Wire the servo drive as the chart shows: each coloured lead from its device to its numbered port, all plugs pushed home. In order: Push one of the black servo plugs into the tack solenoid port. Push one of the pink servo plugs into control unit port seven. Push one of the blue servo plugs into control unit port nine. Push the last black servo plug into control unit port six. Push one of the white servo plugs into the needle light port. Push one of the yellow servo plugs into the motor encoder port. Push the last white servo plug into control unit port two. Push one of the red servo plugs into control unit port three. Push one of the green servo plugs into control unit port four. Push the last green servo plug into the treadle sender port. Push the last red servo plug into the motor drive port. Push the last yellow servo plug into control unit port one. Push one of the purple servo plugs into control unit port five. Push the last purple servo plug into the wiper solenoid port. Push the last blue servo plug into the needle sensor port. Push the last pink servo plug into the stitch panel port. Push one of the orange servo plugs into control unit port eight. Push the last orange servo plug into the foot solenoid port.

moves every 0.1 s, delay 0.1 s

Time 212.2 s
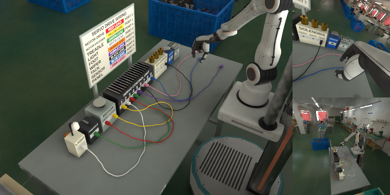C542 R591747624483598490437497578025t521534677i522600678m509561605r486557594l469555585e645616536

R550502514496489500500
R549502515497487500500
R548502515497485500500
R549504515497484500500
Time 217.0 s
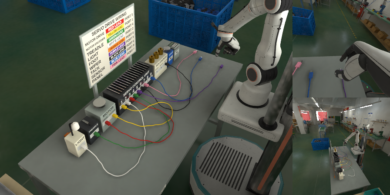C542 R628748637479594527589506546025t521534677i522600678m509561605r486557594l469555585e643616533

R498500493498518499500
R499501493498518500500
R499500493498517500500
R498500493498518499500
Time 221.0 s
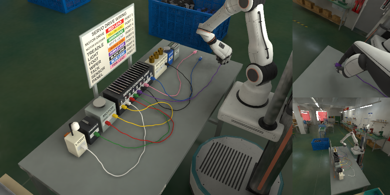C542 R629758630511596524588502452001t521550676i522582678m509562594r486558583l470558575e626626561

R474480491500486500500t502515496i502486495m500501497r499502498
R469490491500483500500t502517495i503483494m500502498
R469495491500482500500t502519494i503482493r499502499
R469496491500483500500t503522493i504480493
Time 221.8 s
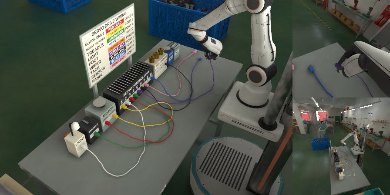C542 R602746622498596526600502501001t521551676i524582679m509564589r486561580l469559572e627620544

R468496491500482501500
R466497490500482501500
R465498490500482501500
R464499490500482501500
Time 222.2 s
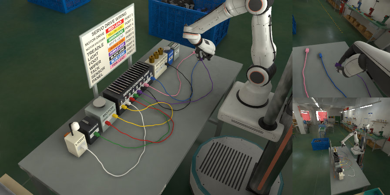C542 R586745618491596525596502527001t521551676i523582678m509564589r486561580l469559572e626619540

R464500490500483501500
R463501490500483501500
R462501490500482501500
R461502490500483500500t503518494i503481493
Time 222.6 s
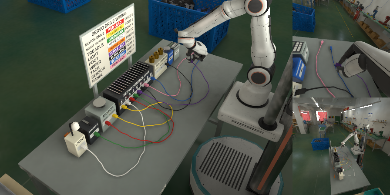C542 R570746613485596522586502552001t521551676i523582678m509564589r486561580l469559572e623620538

R460503489499483500500t503520493i503479492
R458503489500482501500
R458503489500482501500
R457508491500484500500t504520493
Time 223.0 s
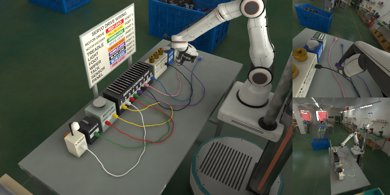C542 R551747608481597518569501572001t521551676i522582678m509564589r486561580l469559572e617622537

R458513495500486501500
R467518500500490501500
R479518504500495501500
R491511504
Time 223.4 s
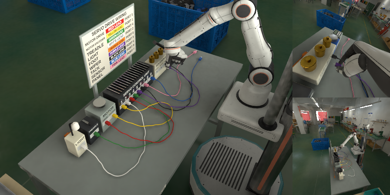C542 R536752605479597514556500583001t522551676i522582678m509564589r486561580l469559572e609625539

R499502502
hold
Rt502514496i502485495m500500499r500501499
R501500500500499501500t502508498i502490497
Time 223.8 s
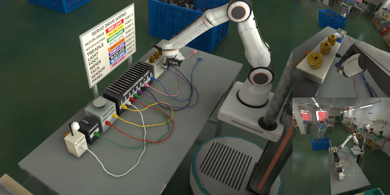C542 R533755606478597514555500584001t522551676i522582678m509564589r486561580l469559572e606627540

R499500501
R497499502
R496499503t501510497
R496500503
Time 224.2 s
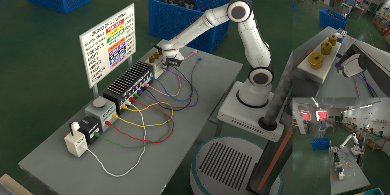C542 R532755607477596514554501584002t522550677i523582678m509564589r486561579l469559572e605627540

R497499503
R497499503
R498499502t502511497
Rt503513496i502487495
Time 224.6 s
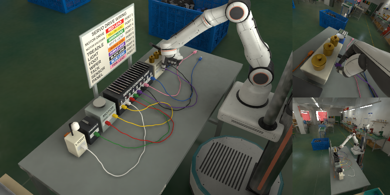C542 R530756608478597514554501584002t521550677i523582678m509564589r486561579l469559572e604628541

Rt503515496i502485495
Rt503517495i502483494
Rt504522493i503478492m500500501
R499500501501502501500t505527490i505473489
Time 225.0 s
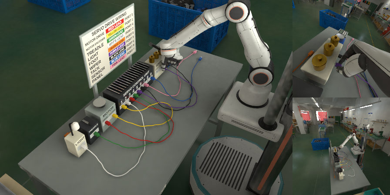C542 R530755608478597514554501584001t521551677i522582678m509564589r486561579l469559572e604628541

R498500501501503501500i505472489
R497500501501503502500t505528489i505471488
R497499501501503502500t506527490
R497499502501502501500
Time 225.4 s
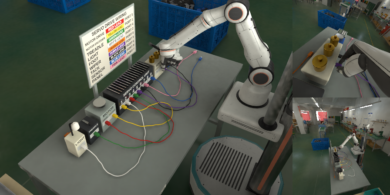C542 R530756608477596516558501582000t520552676i522582678m509564589r486561579l469559572e603629541

R496499502501501501500
R496499503
R495499503
R495500503
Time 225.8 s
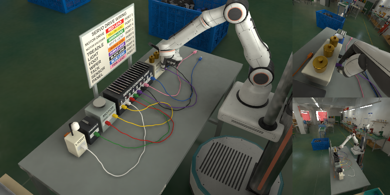C542 R529756609477596517559500580000t519552676i522582678m509564589r486561579l469559572e602629541

R495500503
R495499503
hold
hold
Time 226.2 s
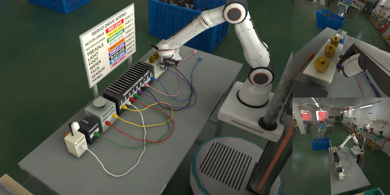C542 R529756609477596517559500580000t519552676i522582678m509564589r486561579l469559572e602629541

R498500501t507520493i504478492
R500500500t502507498i501492498
R500499500t500499500i500501500
R500499500t499499500
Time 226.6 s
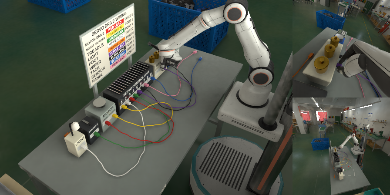C542 R529756609476596517559500581001t520551676i522583679m509564589r486561579l469559572e602629541

R501495499t500498500i500501500
R503488499500501500500t500498500i499502500
R507479500500502500500t501495500i499505499m500499502r500499502l500499502
R512475503500504500500t501489500i499511499m500500503
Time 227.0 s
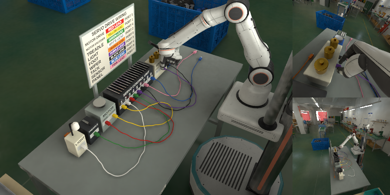C542 R530751609476596518560500580006t519548676i522586678m509564590r486561580l469559572e605627540

R522480510499510499500t502486500i500513499m500498506r500497508l501497507
R530488516499516499500m499498511r500498505l501498505
R532496519499518499500i500504500m499499507r500498509l501498508
R531500520499518499500m500502505r500499507
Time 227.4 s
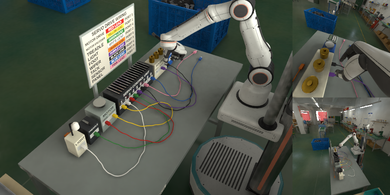C542 R541745615481596521575501566025t521534676i522599677m509562600r486558587l469556579e609626541

R530502520500518499500m500500503r500499506l501499505
R530502520500518499500m500500503
R531502520500518499500m500500503
R529501519500518499500m500500503r500500501
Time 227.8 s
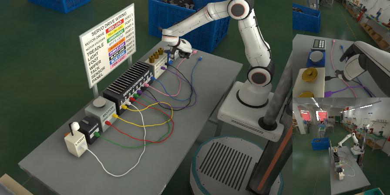C542 R553746623487596524588501547026t521534676i522599678m509562603r486557593l470555584e608627545

R529501518500518499500
R528502518500517499500
R528502518500517499500
R527501518500518500500
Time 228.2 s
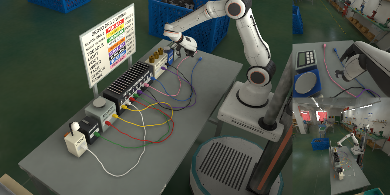C542 R567747633495596526598500518026t521534676i522599678m509562605r486557594l470555584e608630553

R527501517500518500500
R527501518500518500500
R526502518500517500500
R526501517500517500500
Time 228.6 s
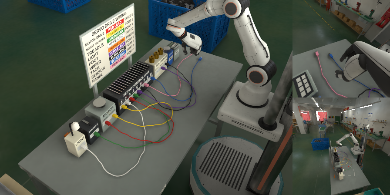C542 R577747640500597526600501494026t521534676i522599678m509562605r486557594l470555584e608632559

R527502517500518500500
R527503517501517500500
R527509517501517500500
R524516515500516500500
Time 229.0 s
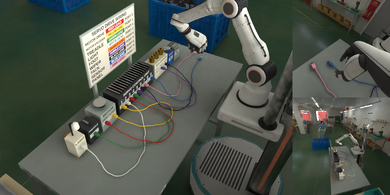C542 R589749647507597525595501468026t521534676i522599678m509562605r486557594l470555584e609636568

R517522511500511500500
R509524506501505500500
R503515501
R501504499501501501500
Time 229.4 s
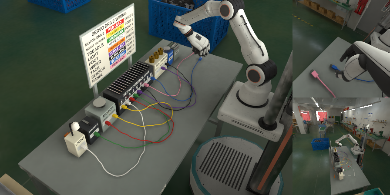C542 R595759652511596524589501455026t521534676i522599678m509562605r486557594l470555584e608643576

hold
R501498499
hold
hold
R500499499
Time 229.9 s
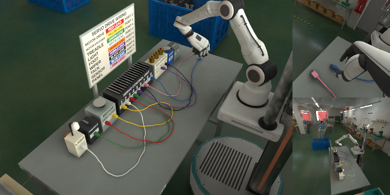C542 R595759652510596524589502454026t521534676i522599678m509562605r486557594l470555584e609643576

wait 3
R501506502500501499500t500504500i499497500
R502513504500503499500
R503515505500504500500t500504500i499497500
R503513504500503500500t500503500i500496500
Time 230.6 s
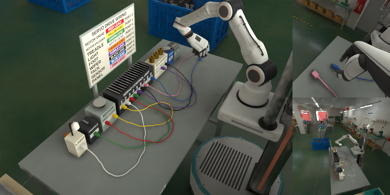C542 R595762653511596524588501452022t521537676i521597678m509562605r486557594l470555584e608645578

R502512502t500503500i500496500
R501511500t500503500i500496500
R500507499t500503500i500496500
R500504499t500503500i500496500
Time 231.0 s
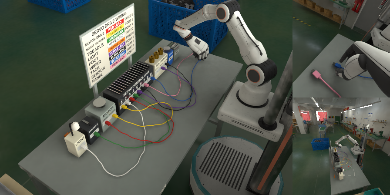C542 R596767654512596523587501450017t521540676i521594678m509562605r486557594l470555584e606649581

R500503499t500503500i500495500
R500503499t500503500i500495500
Rt500503500i501495500
Rt500503500i501495500
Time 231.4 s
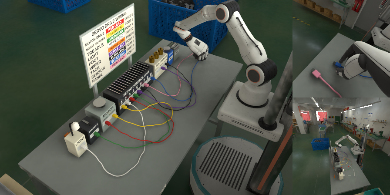C542 R596769654512596524587501450010t522544676i522589678m509562605r486557594l470555584e606650582

Rt500503500i501494500
Rt499503500i500495500
Rt499504500i500494500
Ri500493499
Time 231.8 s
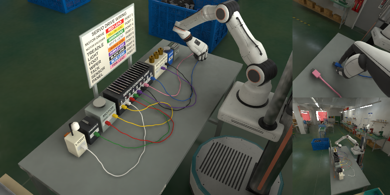C542 R596769654512596523587501450004t521547676i523584679m509562605r486557594l470555584e606650582

R500501500t500501500i500497499
R500500500t501508497i502490496m500500498r500500498l500501499
Rt502516495i503483494m500499495r500500496l501500496
R501496499t502520493i503479492r500500496l501501496
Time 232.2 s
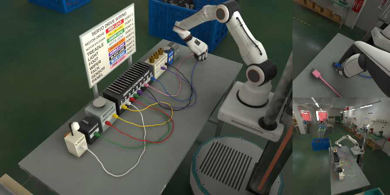C542 R596769654512596523587501450002t521548676i523581678m509562604r486557593l470555584e606650582

R501483499t501513496i502487495m500500495r500500496l501501496
R500468499500499500500t501508498i501492498m500500495r500500496l501501496
R497457497500495500500r500500496
R493460494500491499500t502510497i502490497m500500496r500501496l500501497
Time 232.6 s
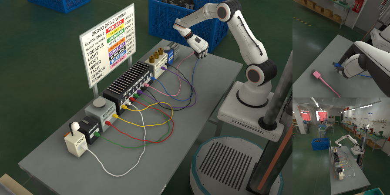C542 R596762654512596524587501451001t521549676i523581678m509562599r486557588l470556579e608646579

R489473492500486499500t502512497i502487496m500500496r500501496l500501497
R487488491500483499500t502515496i502485495m500500496r500501496l500501497
R486496490500482498500t502517495i503484494m500500496r499501496l500501497
R486497489500482499500t502519494i503482493m500501496
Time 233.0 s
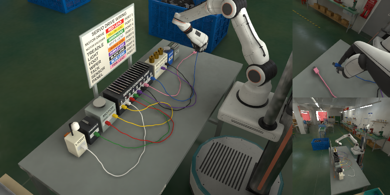C542 R591750651507596525595501469001t521549676i523580678m509562594r486558583l470558575e609638571

R485498489500481499500t502520493i503480492r499502498l500501498
R486498490500481499500m500502498l500501499
R486498490500482500500t503520493r500502499
R486498490500483500500r500502499
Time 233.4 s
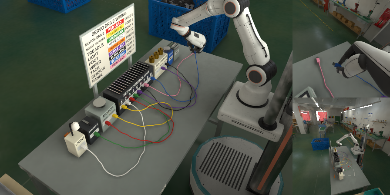C542 R583750646501596527600499501002t521549676i523580678m509564590r486560580l469559572e610632562

R485498490500482500500
R485498490499481500500
R485498489499481501500
R486497490500482501500
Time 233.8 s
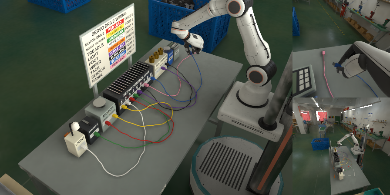C542 R576749642494597525596499528002t521549676i523580678m509565589r486561580l469559572e612628555

R485498490500482501500
R485498490500482500500
R484498489500481501500
R484498489500481501500
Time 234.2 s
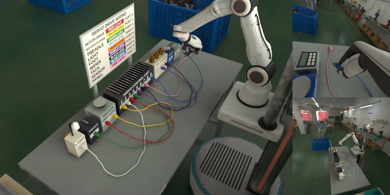C542 R568749638487597522584499554002t521549676i523580678m509565589r486561580l469559572e616625549

R484498490500482501500
R482499490500482501500
R480503492499482501500
R479508495499484501500
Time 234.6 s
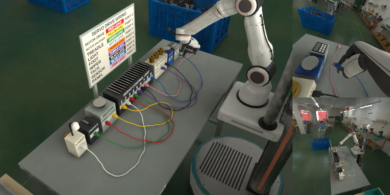C542 R561749633482597518568499573002t521549676i523580678m509565589r486561580l469559572e618623546

R480516500500489501500
R485518503500494501500
R492511503
hold
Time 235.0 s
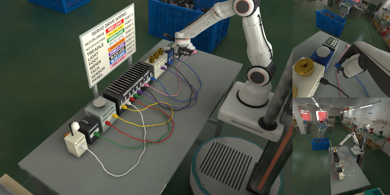C542 R552755633479597514555500584002t521549676i523580678m509565589r486561580l469559572e614625548

Rt503519494i503482493
Rt503513497i502488496m500500499
Rt502508498i501492497
hold
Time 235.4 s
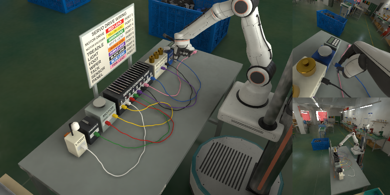C542 R552755633478597514554500584002t521549676i523580678m509565589r486561580l469559572e614625548

hold
R501500500
hold
hold
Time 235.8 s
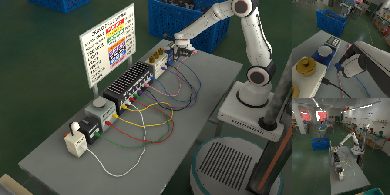C542 R552756633478597514554500584003t522549676i523581678m509565589r486561580l469559572e614625549

hold
R500498501
R498498502
R496498502
R496499502
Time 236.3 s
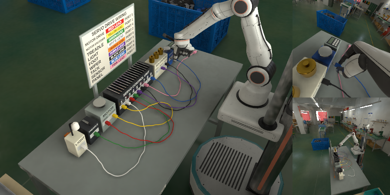C542 R551755634478597514554500584003t522549676i523581678m509565589r486561580l469559572e614625549

R496499503
R497499503
R498499501
hold
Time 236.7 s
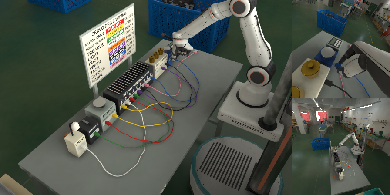C542 R549755635478597514554500584003t521549676i523581678m509565589r486561580l469559572e612626550

Rt502510497i502490497
Rt502512496i502488496
R500499500501500501500t503516495i503484495m500499501
R500499500501501502500t503522492i504477491
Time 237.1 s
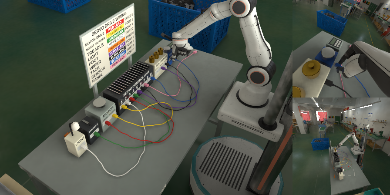C542 R549755635478597514554500584002t521549676i523581678m509565589r486561580l469559572e612626550

R499500500501503502500t504525491i505474489
R498500500502504502500t504526491i505473489
R498500500502504503500m500500499
R497499500i501472488
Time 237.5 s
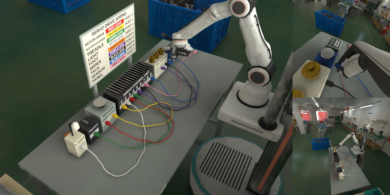C542 R549755635476596517558500582000t522551676i527581678m509564590r486561580l469559572e612627550

R496498501501501501500
R496499501
R498499501
R497499502
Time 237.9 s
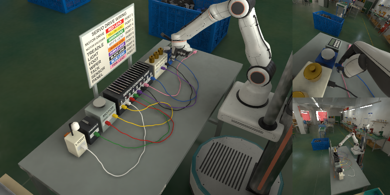C542 R548755635475595519560500580000t520551676i522581678m510564589r486561580l469559572e611627550

R497499502t507525491i505473489
R496499502
R496499503
R495499503
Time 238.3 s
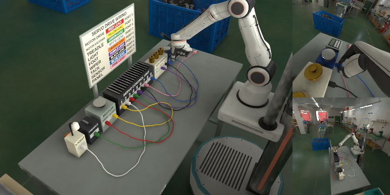C542 R548755636476595519560500580000t519551676i523582678m510564589r486561580l469559572e610627550

R495499503
R494499503
hold
R495499503t509525491
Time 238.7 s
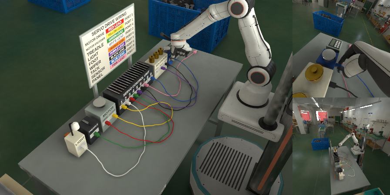C542 R547755636476595519560500580000t519551676i523582678m510564589r486561580l469559572e610628550

hold
hold
R499499500t505513496i502486495
R501499499t499500500i500499500
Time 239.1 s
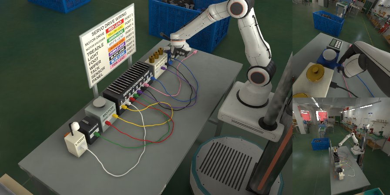C542 R547755636476595518560500580000t519551676i523582678m510564589r486561580l469559572e610628551

Rt499499500i500501500
R501499500t499498500i500501500
R502495499t500498500i500501500
R503488498t501498500i500502500
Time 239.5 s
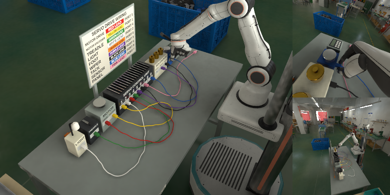C542 R547755636475595519560500580004t519548676i523584679m510564589r486561580l469559572e611627550

R505479499500502500500t502492500i499509499m500499506r500497504l501498504
R508474502500505499500t502486500i499514499r500495505l500498504
R513479508500510496500m499499511r500499507l501497508
R516489513501515495500t501493501i499507500m499499506r500499505l500499505
